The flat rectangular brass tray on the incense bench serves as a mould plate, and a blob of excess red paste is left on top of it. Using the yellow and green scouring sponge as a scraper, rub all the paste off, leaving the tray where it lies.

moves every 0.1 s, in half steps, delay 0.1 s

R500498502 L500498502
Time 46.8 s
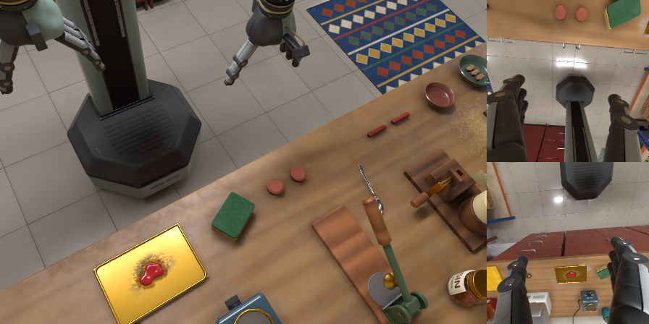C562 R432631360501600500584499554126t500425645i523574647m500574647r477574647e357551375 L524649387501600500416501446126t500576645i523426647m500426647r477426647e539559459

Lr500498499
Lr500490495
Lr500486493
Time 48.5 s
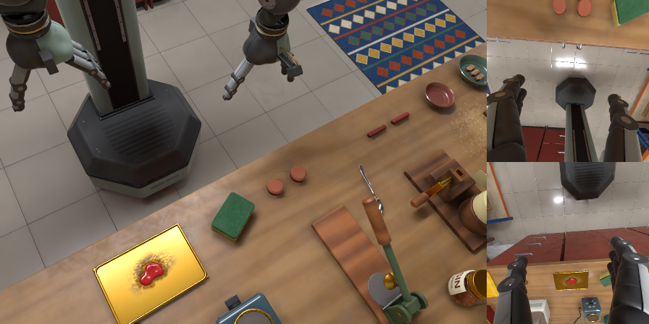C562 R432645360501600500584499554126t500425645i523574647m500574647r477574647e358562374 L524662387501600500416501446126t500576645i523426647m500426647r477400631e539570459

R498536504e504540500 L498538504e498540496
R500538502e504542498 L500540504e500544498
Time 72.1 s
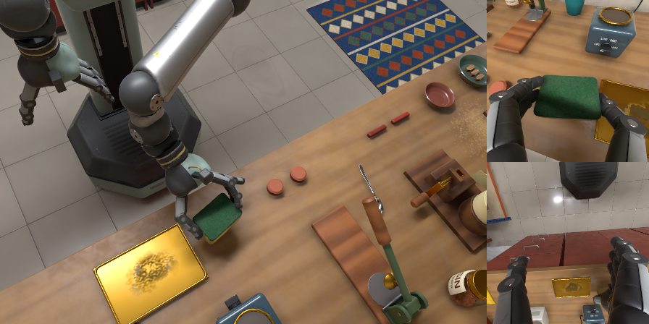C562 R432655360501600500584499554126t500425645i523574647m500574647r477574647e358574375 L508691322560564452433507426085t500554645i523455647m500451647r477402633e503627415

L535540524500468500500
L522540516500476500500
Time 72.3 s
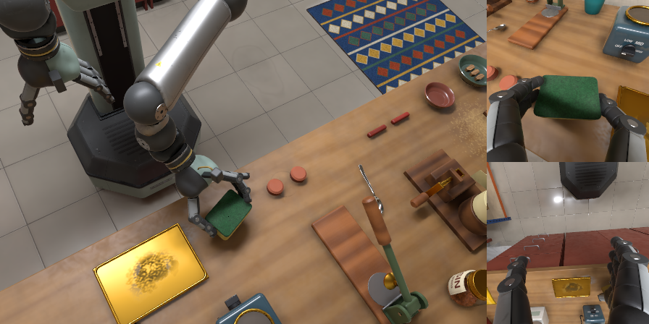C562 R432655360501600500584499554126t500425645i523574647m500574647r477574647e358574375 L513696325566564460443507418085t500554645i523455647m500451647r477402633e501629414

L513532511500484500500
L507526509
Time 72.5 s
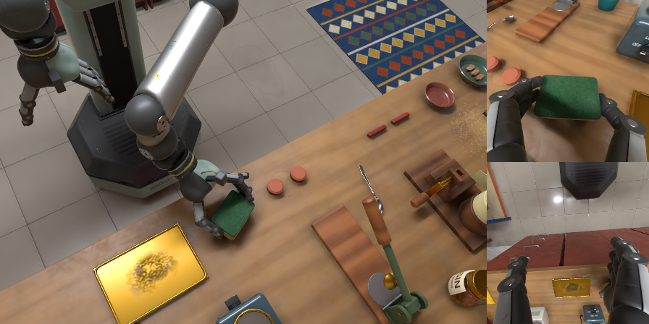C562 R432655360501600500584499553126t500425645i523574647m500574647r477574647e358574375 L515700326569564466450508414085t500554645i523455647m500451647r477402633e497633413

L505518508500498500500
L505508506
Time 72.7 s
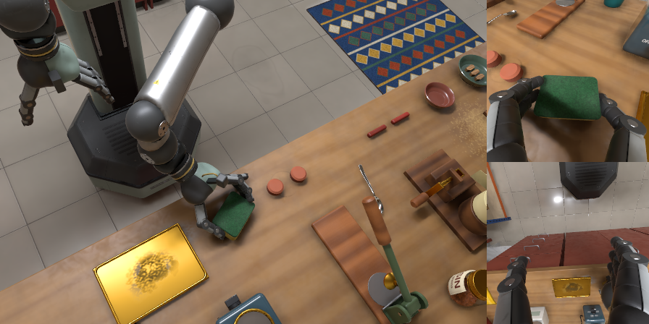C562 R432655360501600500584499554126t500425645i523574647m500574647r477574647e358574375 L515703326569564467451508413085t500554645i523455647m500451647r477402633e496635413

hold
hold
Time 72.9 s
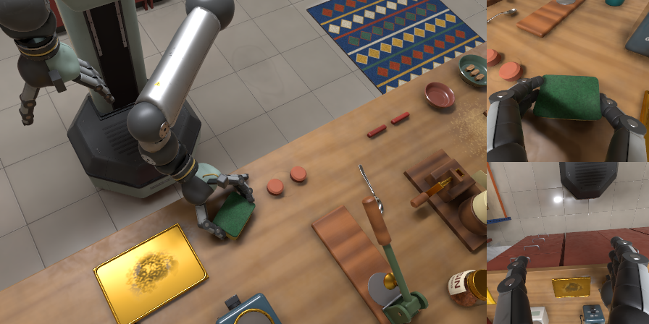C562 R432655360501600500584499554126t500425645i523574647m500574647r477574647e358574375 L515703327569564467452508413085t500554645i523455647m500451647r477402633e496636413

Lt500500501i500498500m500501500r500496496
Lt500507501i500489501m500492501
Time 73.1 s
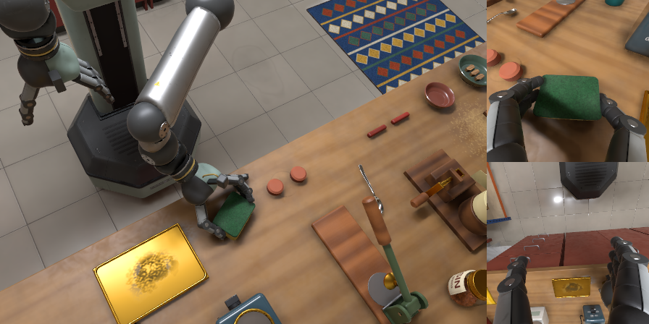C562 R432655360501600500584499554126t500425645i523574647m500574647r477574647e358574375 L515703327569564467452508413085t500554645i523455647m500451647r477402633e496636413

Lt500514501i500483501m500486501
Lt500516500i500479500m500482500
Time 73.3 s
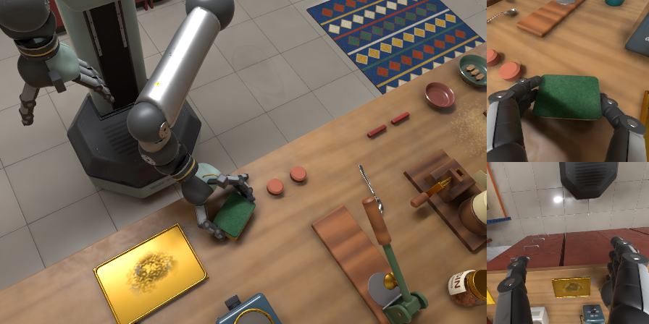C562 R432655360501600500584499554126t500425645i523574647m500574647r477574647e358574375 L515704327569564467452508413094t500557645i523449648m500446647r477402633e496636413

Li500484498m500486499
Lt500506499r500496496
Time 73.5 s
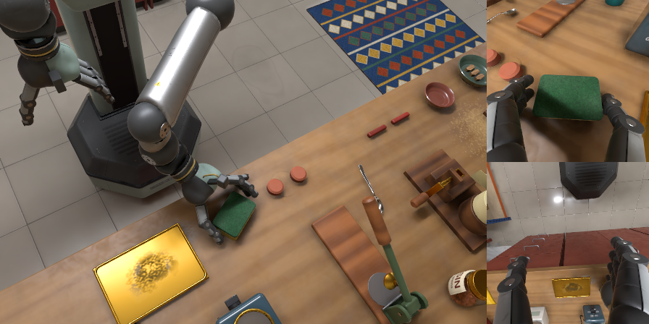C562 R432655360501600500584499554126t500425645i523574647m500574647r477574647e358574375 L516704327569564467452508413115t500567646i523436648m500435648r477402633e496636413

Lt500503499
Li500499500
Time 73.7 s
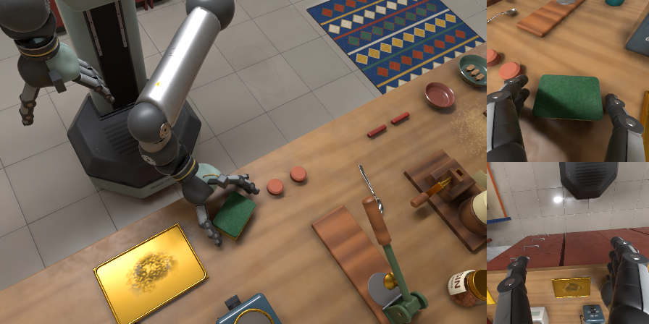C562 R432655360501600500584499554126t500425645i523574647m500574647r477574647e358574375 L516704327569564467452508413122t500570645i523430646m500430647r477402633e496636413

hold
Lr500496496
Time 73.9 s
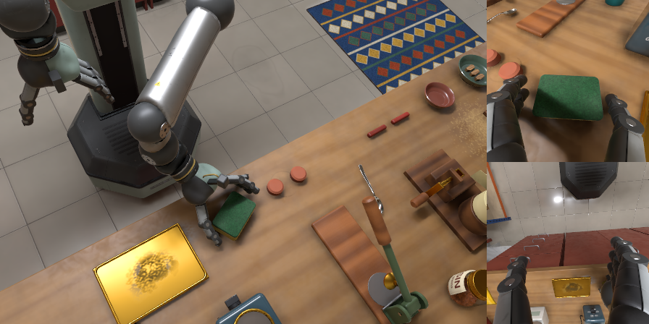C562 R432655360501600500584499554126t500425645i523574647m500574647r477574647e358574375 L516704327569564467452508413123t500571645i523430646m500430647r477403634e496636413

hold
L500496504
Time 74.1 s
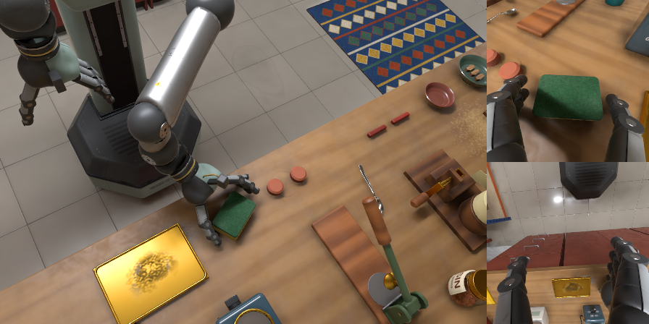C562 R432655360501600500584499554126t500425645i523574647m500574647r477574647e358574375 L516704327569564467452508413124t500572645i523430647m500430647r477403634e496636413

L500492504
L500484504r500496497
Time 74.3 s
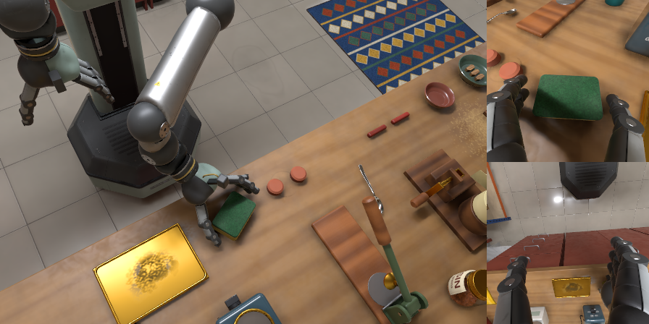C562 R432655360501600500584499554126t500425645i523574647m500574647r477574647e358574375 L515703327569564467452508413124t500572645i523430647m500430647r477403634e496636413

L498472504e490474497
L498458504e484452498
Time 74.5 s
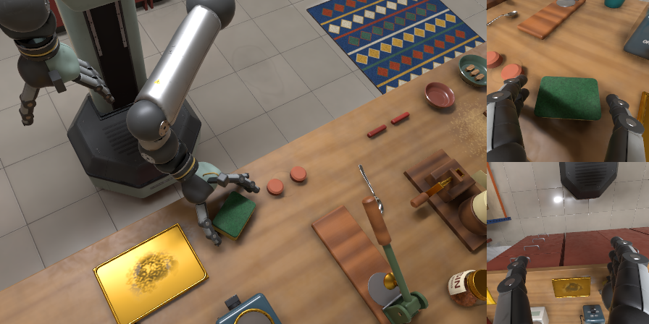C562 R432655360501600500584499554126t500425645i523574647m500574647r477574647e358574375 L516701327569564467452507413125t500572645i523430647m500430647r477402633e496635413

L497442510r500496496e486432502
L497428523e493414507
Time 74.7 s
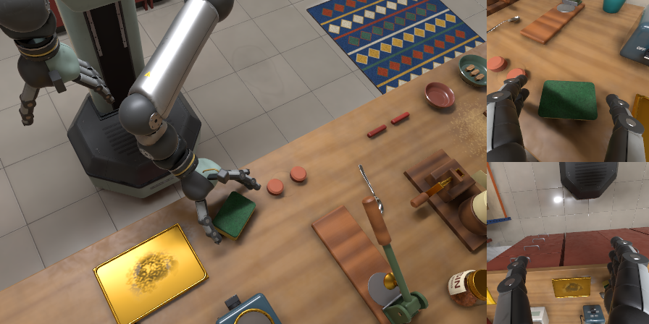C562 R432655360501600500584499554126t500425645i523574647m500574647r477574647e358574375 L515696327569564467452507413125t500572645i523430647m500430647r477400632e495630413

L492422539r500496497e498402516
L491418559r500498498e501392524
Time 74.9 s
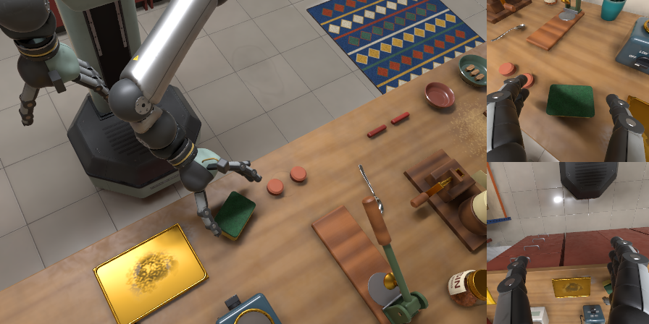C562 R432655360501600500584499554126t500425645i523574647m500574647r477574647e358574375 L515688329569564467451507413125t500572645i523430647m500430647r477401632e494620414

L488428572502498500500r500496497e502398532
L486438576e502410536
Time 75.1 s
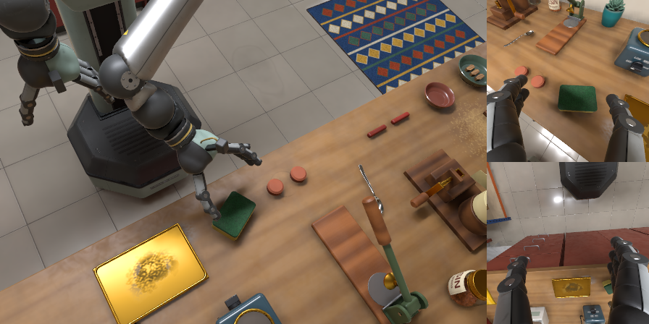C562 R432655360501600500584499554126t500425645i523574647m500574647r477574647e358574375 L513680336569564467451507413125t500572645i523430647m500430647r477399630e495608417

L487454566r500499499e498430532
L491468549e493448527
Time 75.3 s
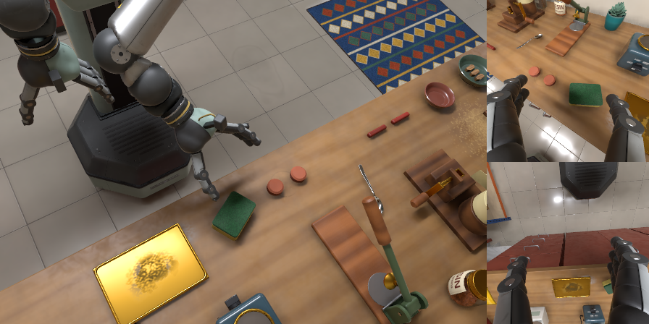C562 R432655360501600500584499554126t500425645i523574647m500574647r477574647e358574375 L512674344570564467452508413125t500572645i523430647m500430647r477397629e496597421

L493480529r500499499e490468515
L497490512
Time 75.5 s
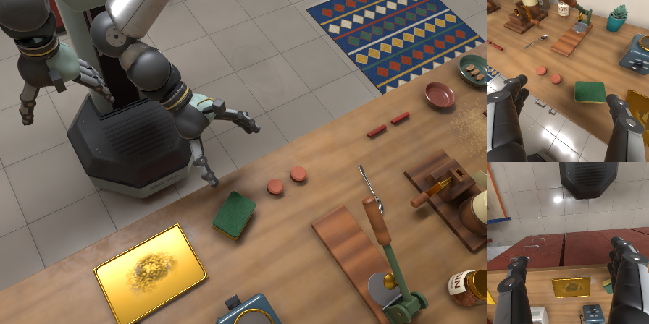C562 R432655360501600500584499554126t500425645i523574647m500574647r477574647e358574375 L511671348570564467452508413125t500572645i523430647m500430647r477399631e495590424

L500498504500500500500
L500500502
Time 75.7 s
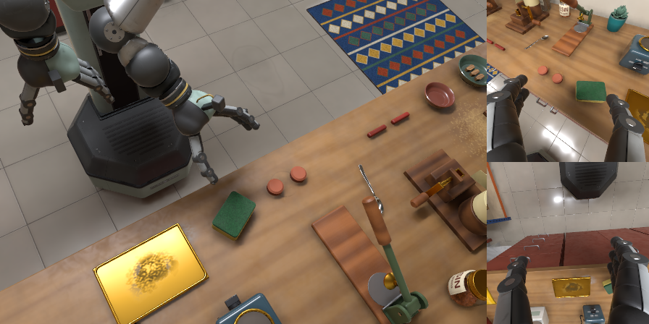C562 R432655360501600500584499554126t500425645i523574647m500574647r477574647e358574375 L511671349570564467452508413125t500572645i523430647m500430647r477399631e495589425

hold
hold
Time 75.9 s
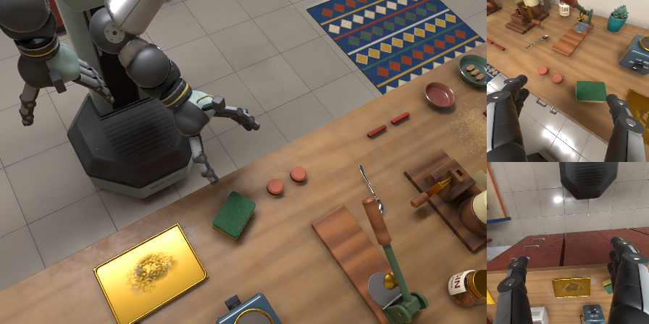C562 R432655360501600500584499554126t500425645i523574647m500574647r477574647e358574375 L511671349570564467452508413125t500572645i523430647m500430647r477399631e495589425

hold
hold
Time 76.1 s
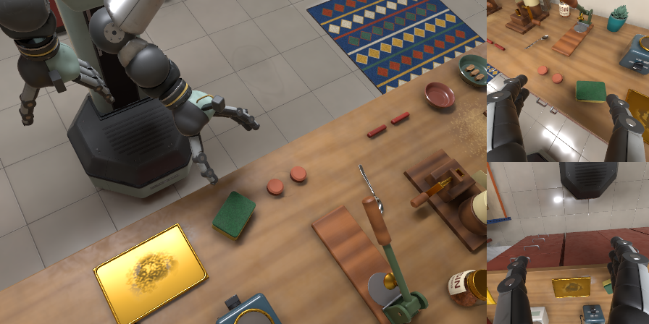C562 R432655360501600500584499554126t500425645i523574647m500574647r477574647e358574375 L511671349570564467452508413125t500572645i523430647m500430647r477399631e495589425

hold
hold
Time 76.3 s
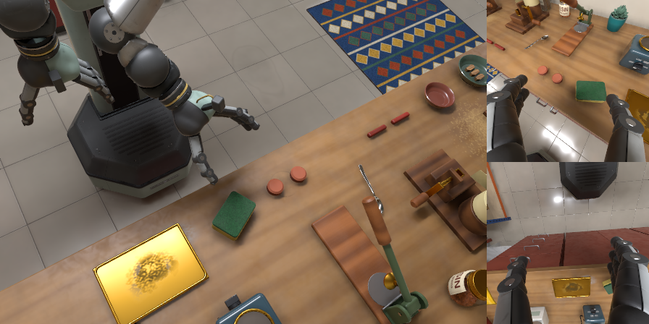C562 R432655360501600500584499554126t500425645i523574647m500574647r477574647e358574375 L511671349570564467452508413125t500572645i523430647m500430647r477399631e495589425

hold
hold
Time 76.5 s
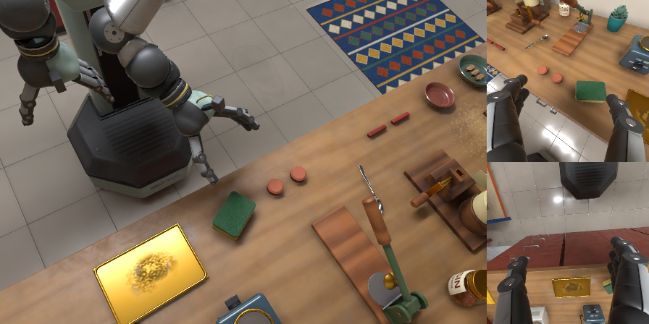C562 R432655360501600500584499554126t500425645i523574647m500574647r477574647e358574375 L511671349570564467452508413125t500572645i523430647m500430647r477399631e495589425

hold
hold
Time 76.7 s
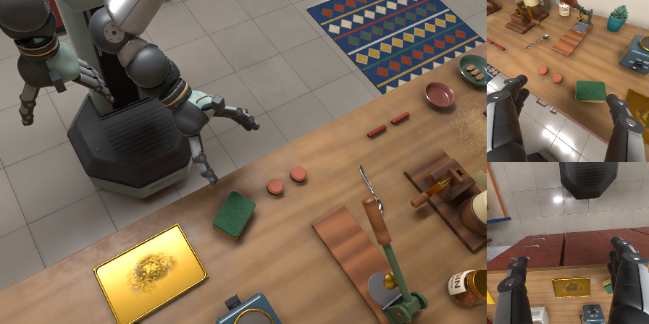C562 R432655360501600500584499554126t500425645i523574647m500574647r477574647e358574375 L511671349570564467452508413125t500572645i523430647m500430647r477399631e495589425

hold
hold
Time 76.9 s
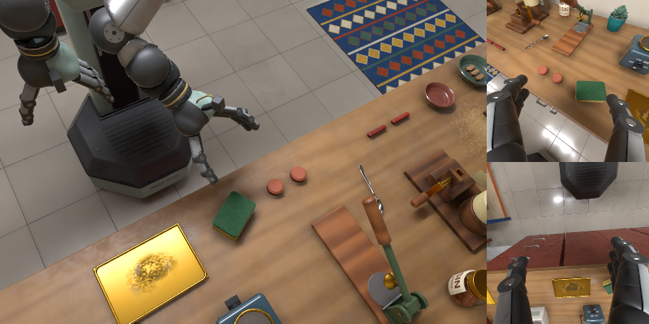C562 R432655360501600500584499554126t500425645i523574647m500574647r477574647e358574375 L511671349570564467452508413125t500572645i523430647m500430647r477399631e495589425

hold
hold
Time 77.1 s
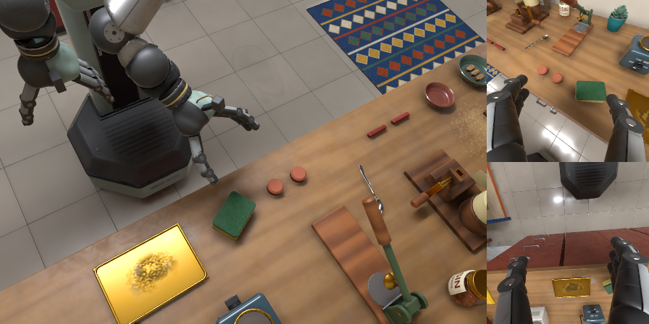C562 R432655360501600500584499554126t500425645i523574647m500574647r477574647e358574375 L511671349570564467452508413125t500572645i523430647m500430647r477399631e495589425

done
